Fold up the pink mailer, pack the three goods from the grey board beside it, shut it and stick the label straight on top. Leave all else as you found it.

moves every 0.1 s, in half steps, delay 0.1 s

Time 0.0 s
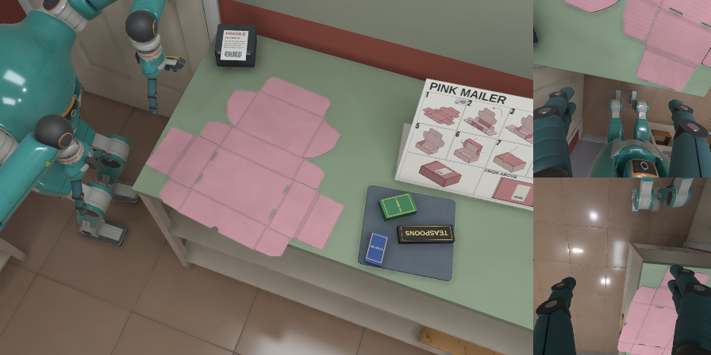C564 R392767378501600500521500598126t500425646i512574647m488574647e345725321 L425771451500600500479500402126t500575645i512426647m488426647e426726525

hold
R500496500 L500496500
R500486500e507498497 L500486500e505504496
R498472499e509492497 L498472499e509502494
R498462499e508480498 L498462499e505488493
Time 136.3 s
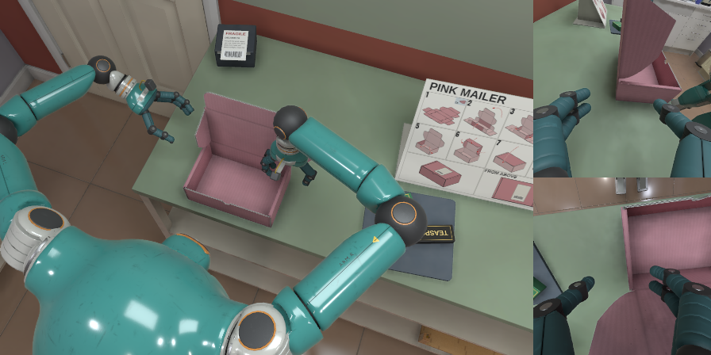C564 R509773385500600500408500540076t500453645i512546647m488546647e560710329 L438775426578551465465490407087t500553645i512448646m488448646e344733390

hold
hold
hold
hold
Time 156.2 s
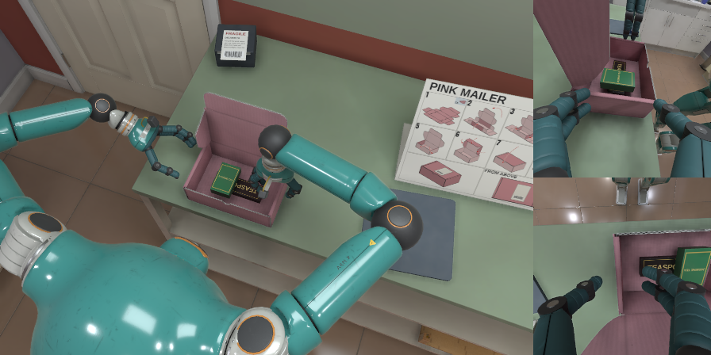C564 R504779377499600500406499533055t500464645i512535647m488536647e561712327 L443778402580551469470490405087t500553645i512448646m488448646e334731382

R591502455
R592502456499498497500
R592506456
R591510455
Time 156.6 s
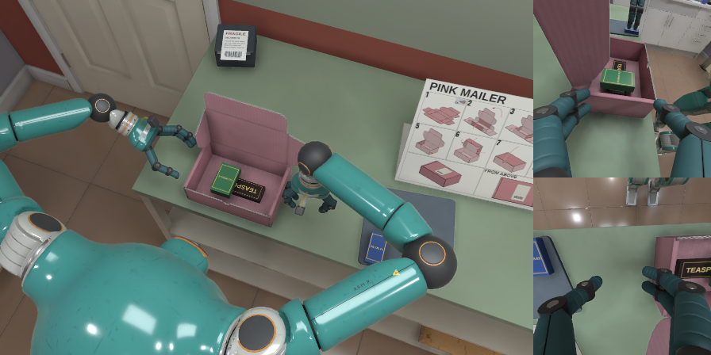C564 R524779367500600500405500532055t500464645i512535647m488536647e571710309 L443779402580551469470490405087t500553645i512448646m488448646e334731382

R591512455e521486423
R591514455e517482422
R590514457
R590514457
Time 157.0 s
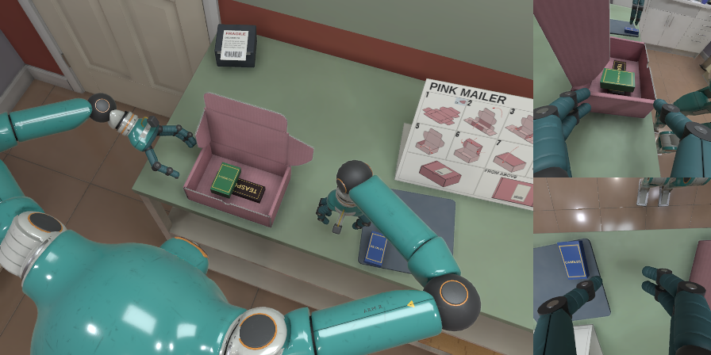C564 R544782357500600500405500532055t500464645i512535647m488536647e577707291 L443778402580551469470490405087t500553645i512448646m488448646e334731382

R587514458500498500500
R571512464
R551508474500500500500
R527504489
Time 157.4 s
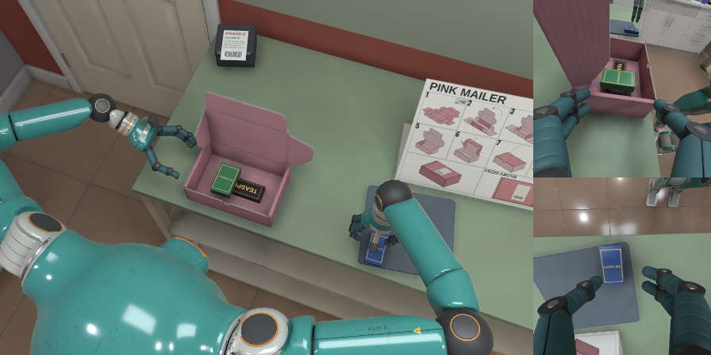C564 R562785348500600500405500531055t500464645i512535647m488536647e578706277 L443779402580551469470490405087t500553645i512448646m488448646e334731382

hold
R500500500
hold
R500504500t500501500i500499500m500499500
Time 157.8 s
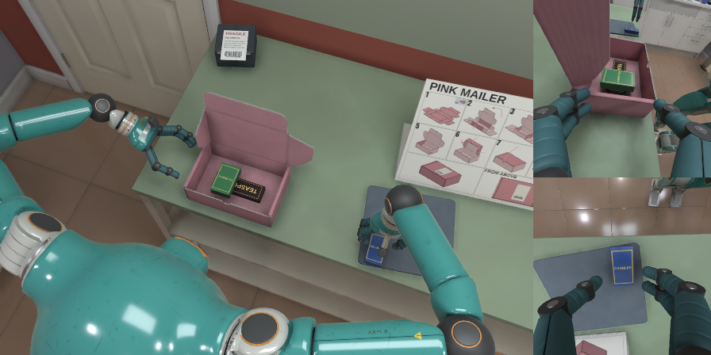C564 R566785347500600500405500531055t500464645i512535647m488536647e578705276 L443779402580551469470490405087t500553645i512448646m488448646e334731382

R499524502500498500500
R501546503
R501566503500498500500
R501570503500498500500t500504500i500496500m500496500
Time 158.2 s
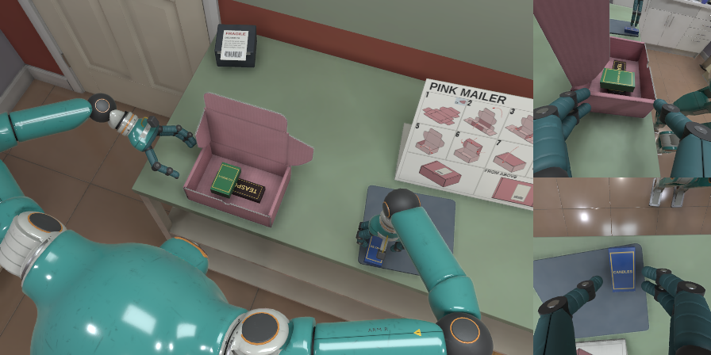C564 R566792347500600500405500530054t500464645i512535647m488535647e578707277 L443779402580551469470490405087t500553645i512448646m488448646e334731382

R500548500t500505500i500495500m500495500
R500520500t500505500i500495500m500495500
R500504500t500505500i500495500m500495500
Rt500505500i500495500m500495500
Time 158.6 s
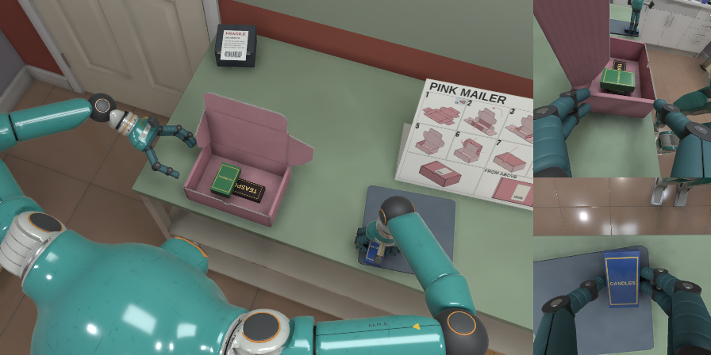C564 R566801347500600500405500530043t500470645i512530647m488530647e578712280 L443778402580551469470490405087t500553645i512448646m488448646e334731382

Rt500502500i500495500m500495500
Ri500499500m500498500
Rt500505499i500497499m500497499
R500498500t500509497i500495498m500495498
R500486500t500510497i500494498m500494498
R500466500t500510498i500493499m500493499
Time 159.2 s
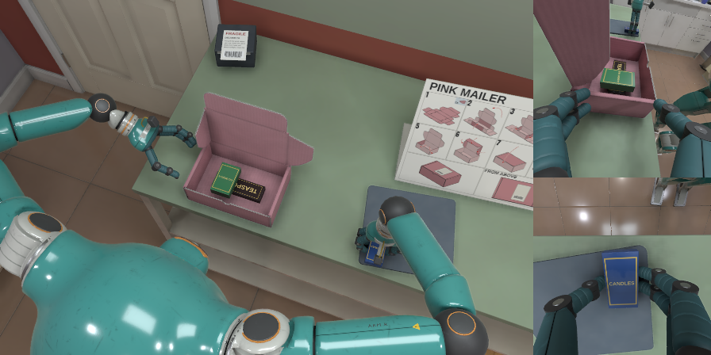C564 R566801347500600500405500530040t500471645i512528647m488528647e578712279 L443779402580551469470490405087t500553645i512448646m488448646e334731382

R499432502t500509498e496462488
R492404504e495454487
R467408516i500492498m500492498e496472502
R439434529e498494528
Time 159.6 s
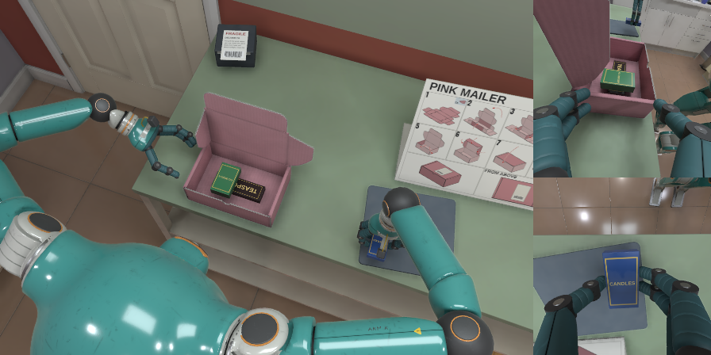C564 R565787348500600500405500530039t500472645i512528647m488528647e578705277 L443778402580551469470490405087t500553645i512448646m488448646e334730382

R419462541e496502555
R406486550500502500500
R403500550
R400502551
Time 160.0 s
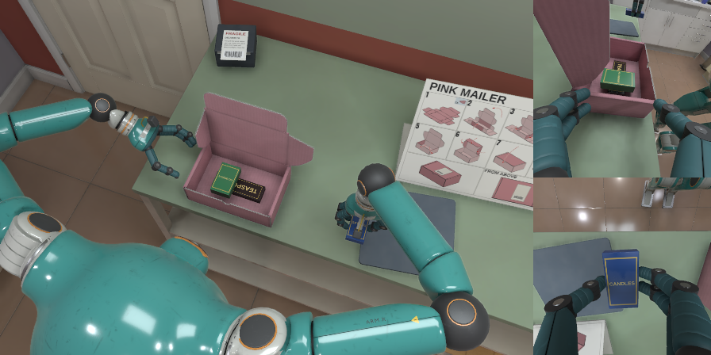C564 R546778357500600500405500531039t500472645i512528647m488528647e576706292 L443779402580551469470490405087t500553645i512448646m488448646e334731382

R400500551500502500500
R402500552e469510592
R399500552
R400500551502502501500
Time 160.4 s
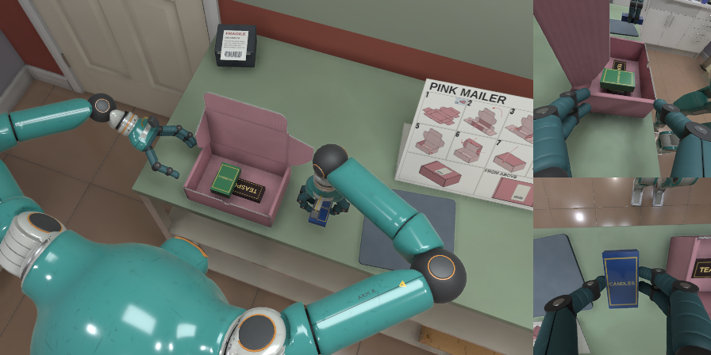C564 R527778367500600500405500532039t500472645i512528647m488528647e572709307 L443779402580552469470490405087t500553645i512448646m488448646e334731382

R401500549
R400500551500502500500
R400500551499502502500e431506584
R404500548e431502574
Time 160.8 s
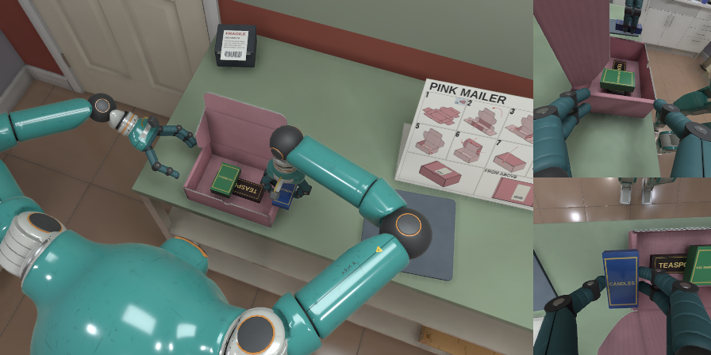C564 R502778379500600500406500533039t500472645i512528647m488528647e556712332 L443779402580552469470490405087t500553645i512448646m488448646e334731382

R423500539
R445500528
R473498515
R492500504
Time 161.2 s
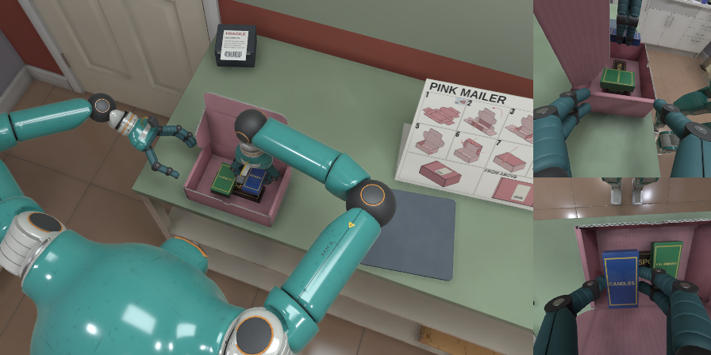C564 R488778387500600499406500533039t500472645i512528647m488528647e547713340 L443779402580551469470490405087t500553645i512448646m488448646e334731382

hold
R501500498
hold
hold
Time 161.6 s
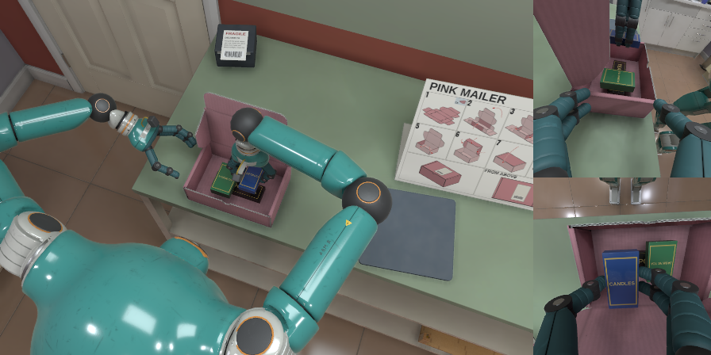C564 R487778387500600500406500533039t500472645i512528647m488528647e546713341 L443779402580551469470490405087t500553645i512448646m488448646e334731382

R500524500
R500550500500502500500
R500576500
R499586502
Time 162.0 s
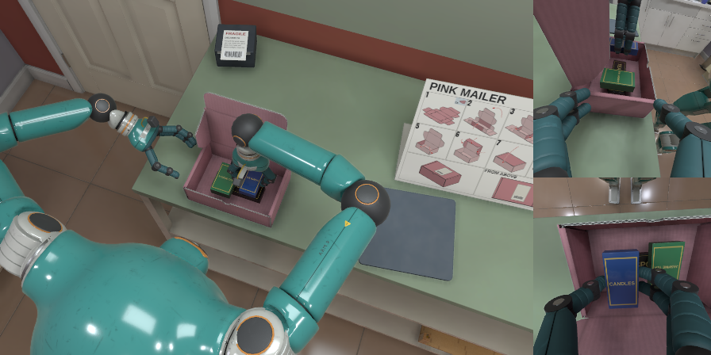C564 R487785387500600500406500534039t500472645i512528647m488528647e546716341 L443779402580551469470490405087t500553645i512448646m488448646e334731382

R499568502
R500534500501500498500t500507499i500495499m500495499
R500512500t500502500i500498500m500498500
Rt500499500i500501500m500501500
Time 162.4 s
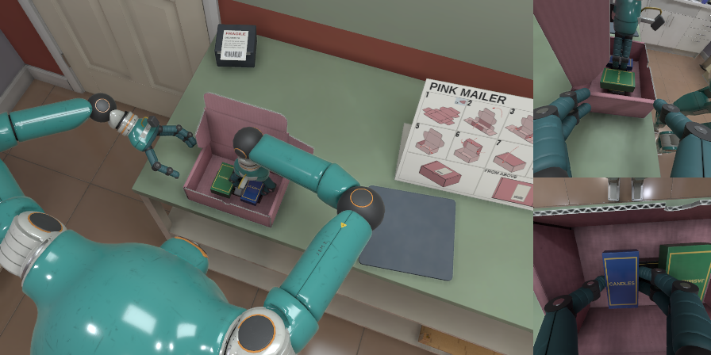C564 R486797387500600500406500534040t500471646i512528647m488528647e545724342 L443778402580551469470490405087t500553645i512448646m488448646e334731382

Rt500498500i500502500m500502500
Rt500497500i500504500m500504500
Rt500496500i500504500m500505500
Rt500496500i500504500m500506500
Ri500504500m500506500
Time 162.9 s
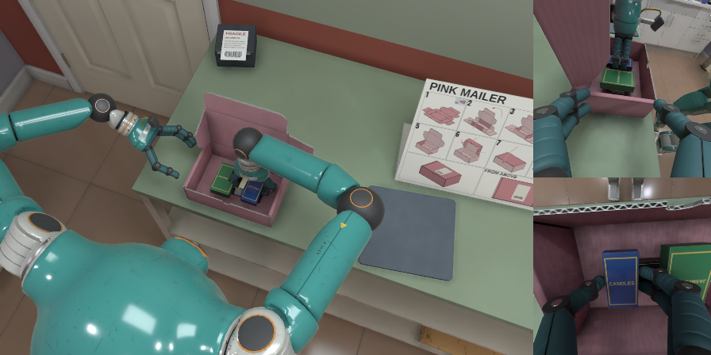C564 R486797387500600500406500534046t500468646i512531647m488531647e545724342 L443779402580551469470490405087t500553645i512448646m488448646e334731382

hold
hold
R500496500i500501500m500502500
R500478500e502480501
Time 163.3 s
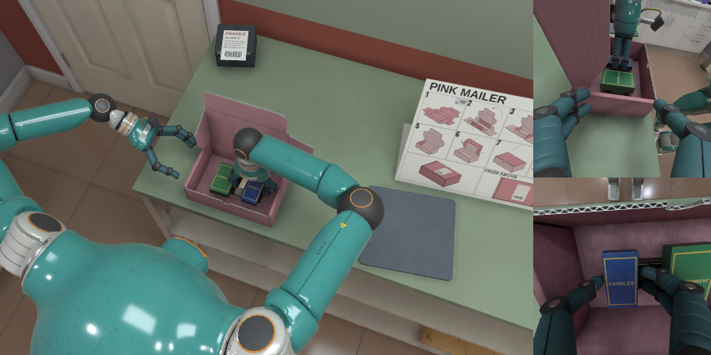C564 R486797387500600500406500534053t500465646i512534647m488535646e545724342 L443779402580551469470490405087t500553645i512448646m488448646e334731382

R501454498t500495500i500504500m500504500 L503502499
R508426496501500506500t500487500i500512500m500511500 L516510494500498500500
R520410492502500511500t500479500i500520500m500518500 L531520487
R545426484504504519500t500479500i500521500m500520500 L529528486e517514511
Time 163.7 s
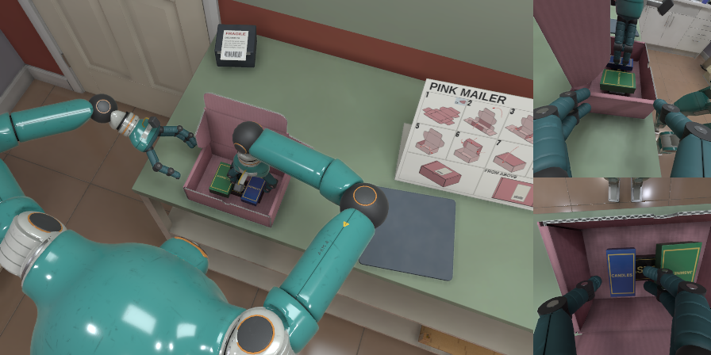C564 R487787387499600500406499534062t500460646i512539647m488540647e547718341 L444780402580551470470490405087t500553645i512448646m488448646e334732382

R566454475507506529500 L518530491
R576470470508506534500 L507528497
R579476469508506534500e576502395 L499528497
R578480471508506534500 L497532498
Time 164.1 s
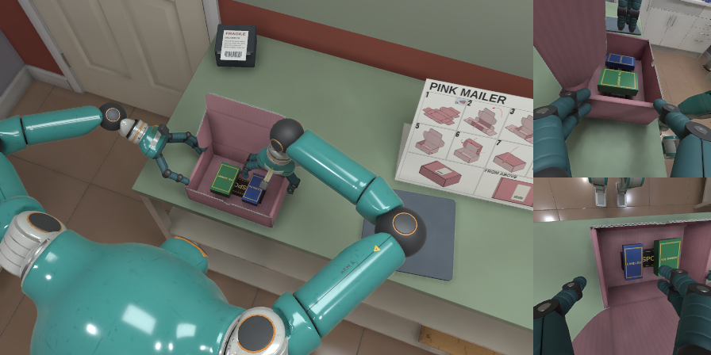C564 R501774381476597506411475537102t500440646i512559647m488559647e567715318 L448784400581551471471492405087t500553645i512449646m488449646e337735384

R577480472507506536500i500501500 L497536498t500500501i500498501m500499501
R577478472507506536500 L495536497i500497501
R576478477508506534500 Li500496501
R570476490508506534500 Li500495500m500497501
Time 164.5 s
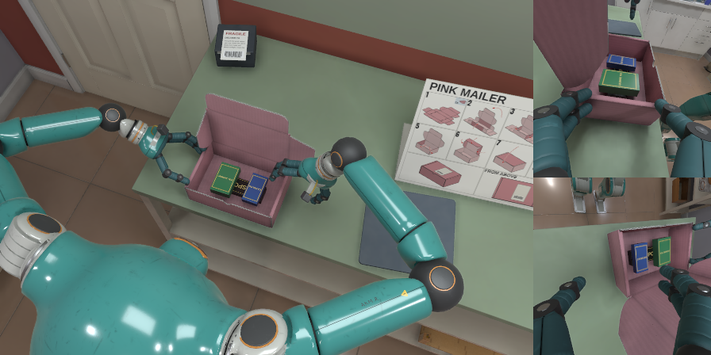C564 R515770375454588513421453539103t500439646i512560647m488560647e575717300 L448784401582549471471492405087t500554645i512451647m488450646e337736383

R564476509507506536500 Li500494500
R553476539507504536500 Lm500496501
R547474563508504534500e491528530 Lt500498501i500494500
R542474577508506534500e486532549 Li500493500
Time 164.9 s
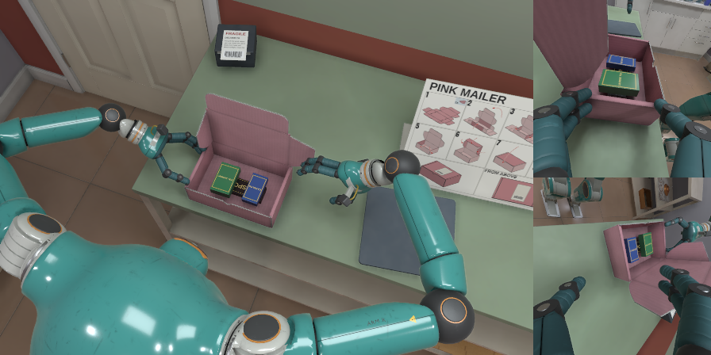C564 R529765377433572520438432539103t500439646i512560647m488560647e577720291 L448784401582549471471492405087t500554645i512450647m488449647e337736383

R538474579508506534500e481536560 Lm500496501
R524480582508506534500e474538567 Li500492499m500495500
R503476584509508530500 L498538496
R462486571504506519500
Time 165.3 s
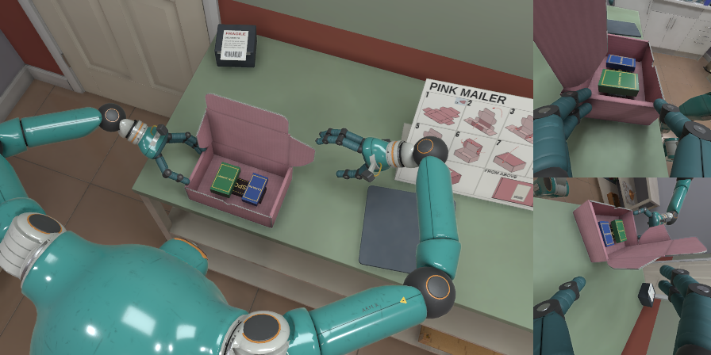C564 R536759394418550526460416537103t500439646i512560647m488560647e573728304 L448784400582549471471492405087t500553646i512450647m488449647e337736383

R427496554502502508500 Li500491499
R426498537 Lt500499500m500495500
R445500523e494498513
R472502512 Li500490500m500495501
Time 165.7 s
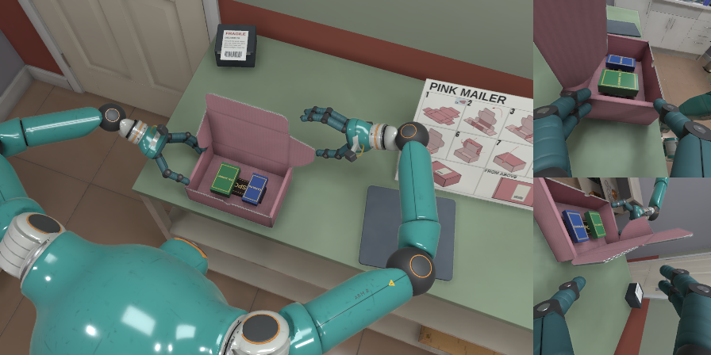C564 R522756406414542529469412535103t500439646i512560647m488560647e568732314 L448784400582549471471492405087t500553646i512450646m488449646e337736383

R493502507
Lm500494501
Li500490499
Li500489499
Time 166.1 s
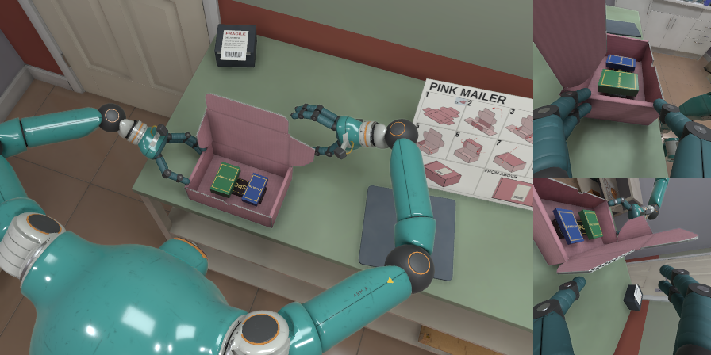C564 R520757407414542529469412535103t500439646i512560647m488560647e567732315 L448784400582549471471492405087t500553645i512449647m488448647e337736383

hold
R504502505 Lm500494500
R504502508
Li500488499
hold
Li500488498
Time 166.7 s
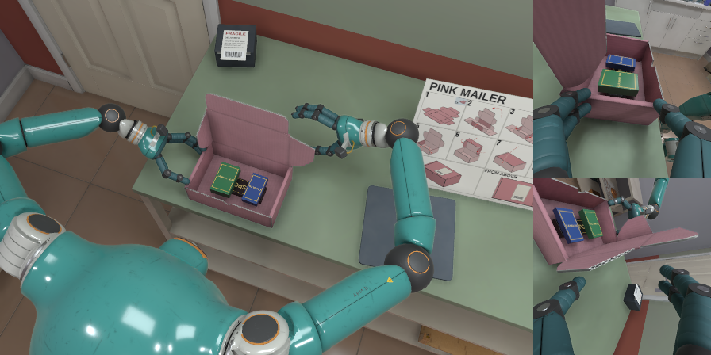C564 R520757407414542529469412535103t500439646i512560647m488560647e567732315 L448784400582549471471492405087t500553645i512449647m488448647e337735383

Li500487498
R503502499497502501500 Lt500500501m500494500
R501504488491506503500 L498536499
R499506477484508506500 L498534499t500501500
R494508469476512508500 Lt500501500i500487498m500494500
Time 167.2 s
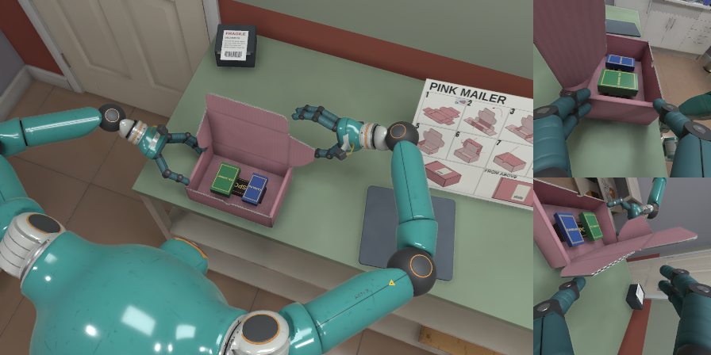C564 R520757405414542530471413540103t500439646i512560647m488560647e568732313 L448784400582549471471492405087t500552646i512449647m488448647e337735383

R489512466469514510500 L498532499
R483514469468514512500e513510467 Li500486498
R474514478469514510500 Lt500502500
R464516485469514510500t500499499
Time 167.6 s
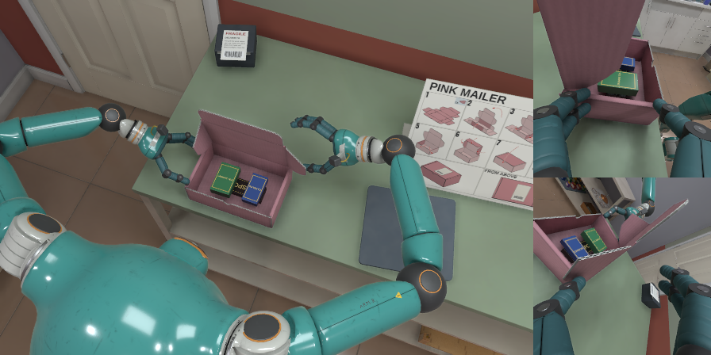C564 R516759397415543530484424563103t500440646i512560647m488560647e572732305 L448784400582550471471492405087t500552645i512449647m488448647e337735383

R460514495470514511500 Lm500494500
R462512506476510510500 Li500486498
R476506510487506505500t500499500
R503502507497502501500t500499500
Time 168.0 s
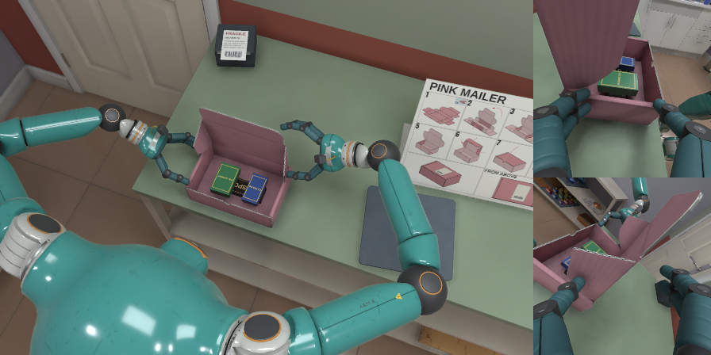C564 R509761396414542530493434575104t500439645i512560647m488560647e572733305 L448784400582550471471492405087t500552645i512449647m488448647e337735383

R530500509503498499500 Lt500503500i500485498
R549500521502496501500
R550494534498496503500
R538480540498496503500
